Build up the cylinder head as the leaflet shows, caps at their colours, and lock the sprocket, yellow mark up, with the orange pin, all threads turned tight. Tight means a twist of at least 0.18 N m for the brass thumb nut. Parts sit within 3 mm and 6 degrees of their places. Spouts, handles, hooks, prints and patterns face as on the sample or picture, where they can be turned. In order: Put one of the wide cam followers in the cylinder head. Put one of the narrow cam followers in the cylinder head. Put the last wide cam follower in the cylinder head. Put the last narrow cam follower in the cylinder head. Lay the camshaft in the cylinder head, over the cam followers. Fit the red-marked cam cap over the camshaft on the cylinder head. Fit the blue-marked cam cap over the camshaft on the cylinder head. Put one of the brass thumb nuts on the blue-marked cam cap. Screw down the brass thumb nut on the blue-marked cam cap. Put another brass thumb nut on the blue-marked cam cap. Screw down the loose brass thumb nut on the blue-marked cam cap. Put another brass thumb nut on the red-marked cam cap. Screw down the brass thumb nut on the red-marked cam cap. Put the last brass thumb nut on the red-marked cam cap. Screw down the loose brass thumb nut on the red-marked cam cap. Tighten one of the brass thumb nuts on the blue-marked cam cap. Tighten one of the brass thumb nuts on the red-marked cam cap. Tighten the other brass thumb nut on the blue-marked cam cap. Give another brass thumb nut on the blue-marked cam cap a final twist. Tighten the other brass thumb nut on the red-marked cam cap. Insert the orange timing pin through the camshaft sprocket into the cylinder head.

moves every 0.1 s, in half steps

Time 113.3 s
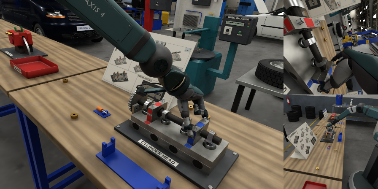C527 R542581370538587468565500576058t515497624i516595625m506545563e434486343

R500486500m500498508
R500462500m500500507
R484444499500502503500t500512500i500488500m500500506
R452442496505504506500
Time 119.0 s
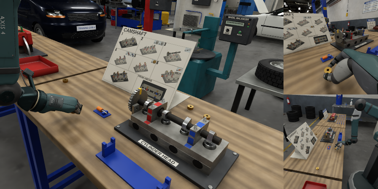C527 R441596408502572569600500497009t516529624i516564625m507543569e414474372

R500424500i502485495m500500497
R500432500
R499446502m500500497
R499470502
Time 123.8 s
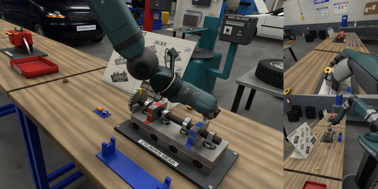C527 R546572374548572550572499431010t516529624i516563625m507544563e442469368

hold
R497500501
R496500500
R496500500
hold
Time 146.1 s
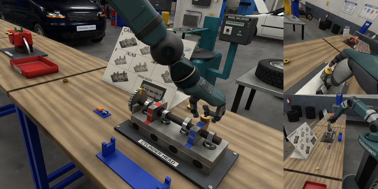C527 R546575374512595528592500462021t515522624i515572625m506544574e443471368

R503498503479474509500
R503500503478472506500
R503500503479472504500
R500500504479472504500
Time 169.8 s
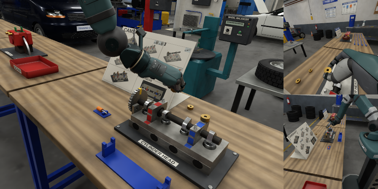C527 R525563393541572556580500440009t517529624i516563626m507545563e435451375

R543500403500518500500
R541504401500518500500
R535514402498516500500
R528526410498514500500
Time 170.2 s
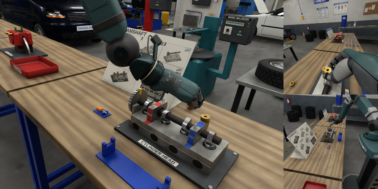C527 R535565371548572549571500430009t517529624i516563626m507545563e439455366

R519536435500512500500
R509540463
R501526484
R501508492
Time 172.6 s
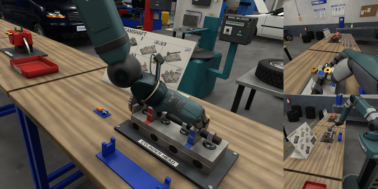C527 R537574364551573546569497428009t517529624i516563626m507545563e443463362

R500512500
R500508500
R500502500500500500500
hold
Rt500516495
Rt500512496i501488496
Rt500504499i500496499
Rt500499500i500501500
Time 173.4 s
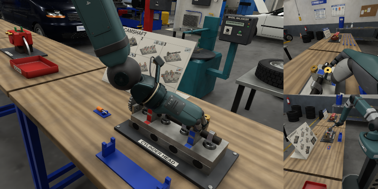C527 R537575364551573546569497428010t517529624i515563626m507545563e444464362

Rt500497500i500503500
Rt500495500i500505500
Rt499494500i500507500m500499505
Rt499497500i500505500m500500506
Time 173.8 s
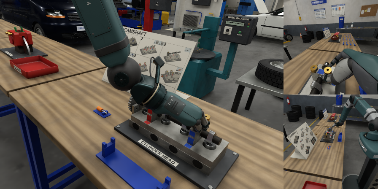C527 R537575364551573546569497428017t517524624i515568626m507544564e444464362

Ri500502500m499500506
R500500500498498502500t499496500i500505500m499500506
R496498500491494511500t499486500i500514500m500499505
R492496499484488523500t499487500
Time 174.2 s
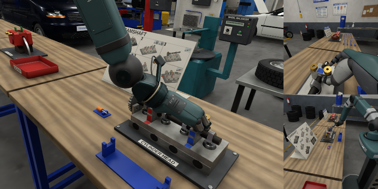C527 R536576364545577545572498431030t515516625i515578626m506543573e444463362

R490494497482484527500m500500502
R490494497482482527500
R490496497482482525500
R490494497482480523500
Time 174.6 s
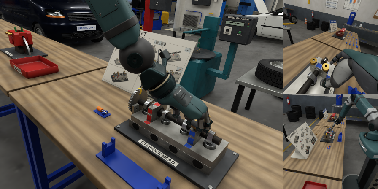C527 R533575363524589538580504440039t515510624i515584626m506543574e441459362

R486496497485480521500
R486494499485480521500
R486494499485478521500
R486494499487478519500
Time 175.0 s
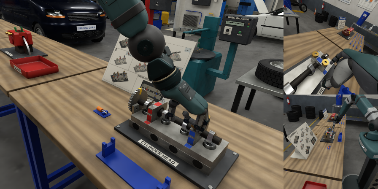C527 R529574362504595530588511453039t515509624i515584626m506544574e440458362

R488496499487478517500
R490496499487476515500
R492498501487476515500
R492498501489476515500
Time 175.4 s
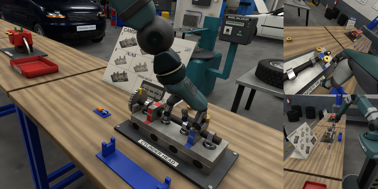C527 R527574362489597520593517468039t515509624i515584626m506544574e440457362

R492498501489476515500
R492496503489476513500
R489498513493482508500
R490498527498490502500
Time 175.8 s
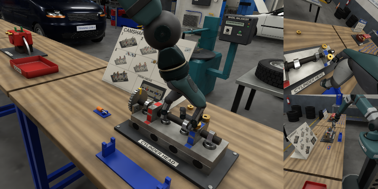C527 R524573363479597512595523480039t515509624i515584626m506544574e440458363

R503498538500494500500
R523500546500492500500
R541502539
R548502525500496500500i500508500
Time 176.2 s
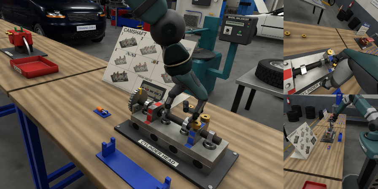C527 R529573371478597511596523485037t515509624i516580626m506544574e442460366

R540502499500500500500i499509499
R522500477500504500500i499503499
R497498464500508498500
R477500458500508498500i500499500
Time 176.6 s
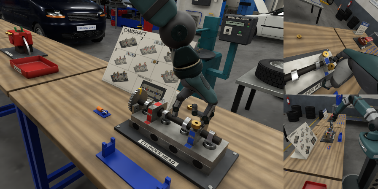C527 R532573366479597511596523482042t515509624i515589625m506544574e444464365

R460502465500506500500i500497501
R452502477500504502500i500493501
R460500501i500491501
R478498523500496500500
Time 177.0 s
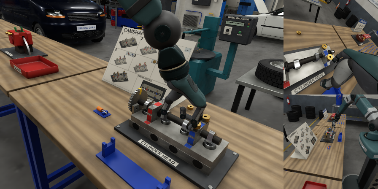C527 R524573363479597512595523480039t515509624i515583626m506544574e441458363

R503500538500492500500i500499500
R523502544500492500500i500501500
R538502537500494500500i501505500
R547502523i501509500
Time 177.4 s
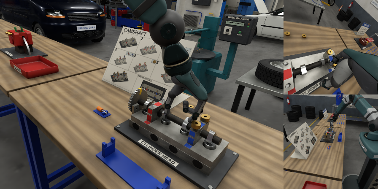C527 R529573371479597511596523485037t515510624i515579626m506544574e442460366

R540502499i500510500
R524500478500504500500i500503500
R497498464500506500500i500499500
R475500458500508500500
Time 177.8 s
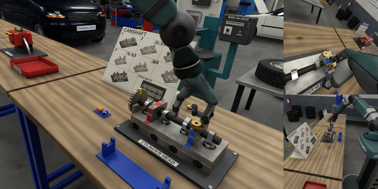C527 R532573366479597511596523482042t515509624i516589625m506544574e444464365

R460502465500508500500
R452502477i499493500
R460500501500500502500i500491500
R478498523500496500500
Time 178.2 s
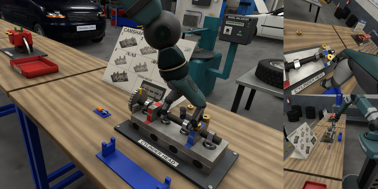C527 R524573363479597512595523480039t515509624i515583625m506544574e441458363

R503500538500492500500i500499500
R523500544500492500500i500501500
R538502537500494500500i501505500
R547502523500496500500i501508501
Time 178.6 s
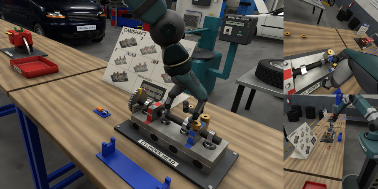C527 R529573371479597511596523485037t515510624i515580625m506544574e442460366

R540504499500500502500i500509500
R522500477500504500500i500503500
R497498464500506498500
R477500458500508500500i500498500
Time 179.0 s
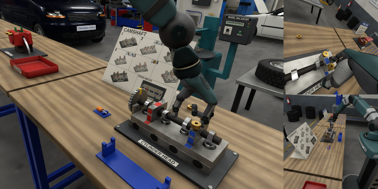C527 R533573367479597511596523483041t515510624i516587625m506544574e444464365

R460502465
R452502477500504500500i499493500
R458500501500500500500i500491501
R476498522500496500500
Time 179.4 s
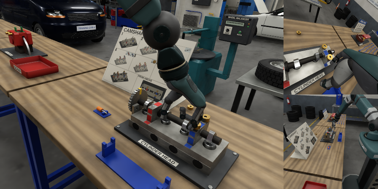C527 R524573363480597512595522480039t515509624i515584625m506544574e441458363

R503500538500494502500i500499500
R523502544500492502500i500501500
R540502537500494500500
R546502525500496500500i500508500
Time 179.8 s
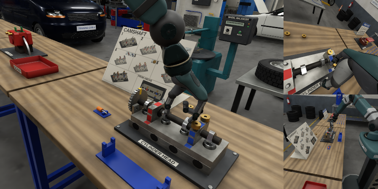C527 R529573371479597511596523485037t515510624i515580626m506544574e442460366

R533502512i500509500
Ri500503500
hold
Ri500498500
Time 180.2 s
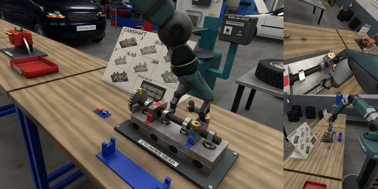C527 R532573372478597511596523485040t515510624i515586626m506544574e444463367

R502500498
R509500487500502500500
R510500473500504500500
R495500462500506500500
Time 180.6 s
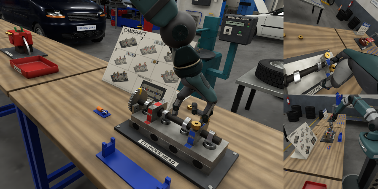C527 R533573368479597511596523483040t515509624i515584625m506544574e444464366

R477502458500508500500
R460500463500506500500
R452500475500504500500
R458502501500500502500i500491500
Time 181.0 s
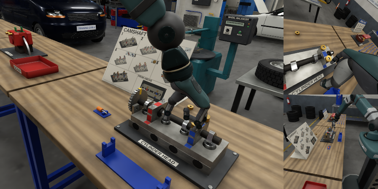C527 R527573362480597512595522480041t515509624i515587625m506544574e441459363

R476500524500496502500
R503500538500494500500i500499500
R523500542500492500500i500501500
R540500537500494500500i501505500
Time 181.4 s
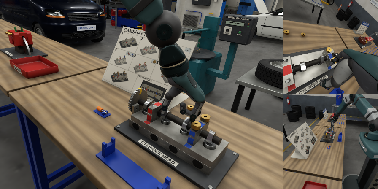C527 R525573368479597511596523483036t515509624i515578625m506544574e441459366

R549502523500496500500i501508500
R540504499500500500500i500509500
R520502477500504500500i500503500
R495498464500506500500i500499500
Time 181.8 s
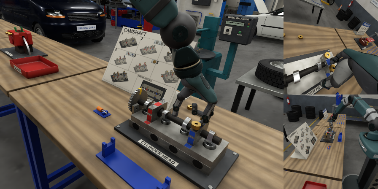C527 R533573368479597511596523483040t515510624i515586625m506544574e444464366

R477500458500508500500
R462500465500506500500
R452500477500504500500i499493501
R458500501500500500500i499491501
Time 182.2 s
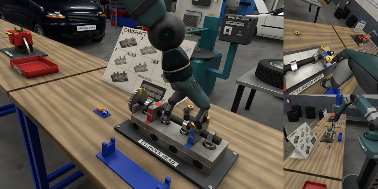C527 R527574362479597512595523480041t515509624i515588625m506544574e441459363

R476500522500496500500i500493501
R503500538500494502500i500499500
R523500544500492502500i500501500
R538500535500492500500i501504500
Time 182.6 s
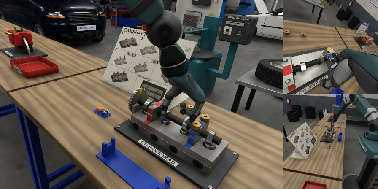C527 R526573368479597511596523483036t515509624i515578626m506544574e441459366

R547502523i501508500
R540502499500500500500i500509500
R522502477500504500500i500504500
R497498464500508500500i500500499
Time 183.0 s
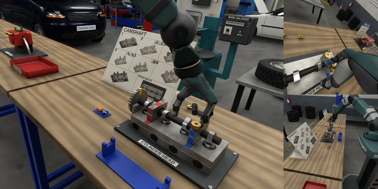C527 R533574369478597511596523484040t515510624i515586626m506544574e444464366

R477500458500508500500i500498500
R460500463500506500500
R452500475500504500500i499493500
R458500501500500500500i500490500
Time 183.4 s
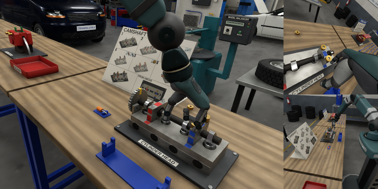C527 R525573362479597512595523480040t515509624i515585625m506544574e442460363

R478500525500496500500i500495500
R503500538500494502500i500500501
R523500542500492502500i500502500
R540500537500492500500
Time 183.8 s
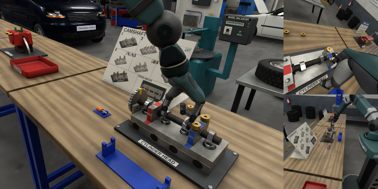C527 R526573369478597511596523484036t515510624i515578625m506544574e441459365

R548502525i501509500
R540504501500500500500i500510500
R522500477500504500500i500503500
R497496464500506498500
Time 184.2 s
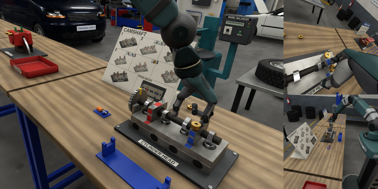C527 R533574369478597511596523484040t515510624i515586625m506544574e444464366

R477500458500508498500i500498500
R460502465500508500500
R452502475i499492501
R465500490i500491501
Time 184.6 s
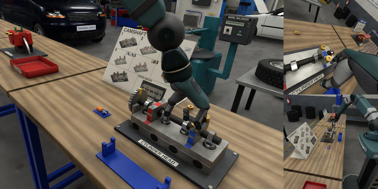C527 R526574362480597512595523479040t515509624i515585625m506544574e442460363

R488498497
Ri500500499
Ri500501500
R498500502i500502500
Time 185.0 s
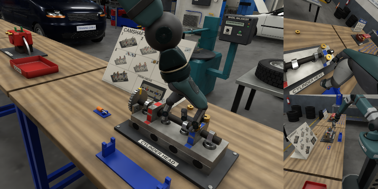C527 R525574361479597512595523479039t515510624i515584625m506544574e441459362

R491500513500498500500
R490500525500496500500
R505498538500494500500
R523498544500492500500
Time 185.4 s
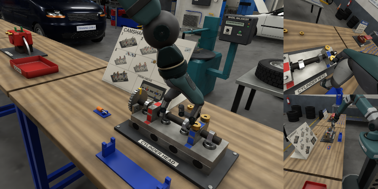C527 R525573367479597511596523482037t515510624i514580625m506544574e441458364

R539502539500492500500
R548504527500494500500t500505500i501496500
R537504511496488498500t500511500i500495500
R516504501490478497500t500511500i500495500
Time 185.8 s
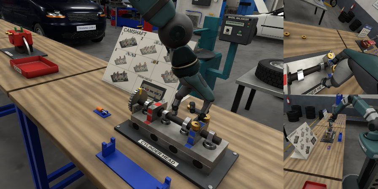C527 R533574371479597507597522490028t515516625i515575626m506544574e444463367

R506500498488474495500t500504500i500495500
R506502496486474493500t500504500
R508504497486474493500t500501500
R506504496486474493500t501510498i501490498m500500499
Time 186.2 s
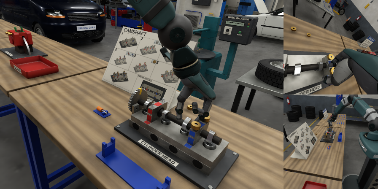C527 R534574370483598494598517507022t515520625i515572626m506543574e444464367

R506502496487474491500t500502499i500496499m500500501
R506502498487474491500t500501500i500501500
R506502498485474491500m500500501
R504502498485474489500
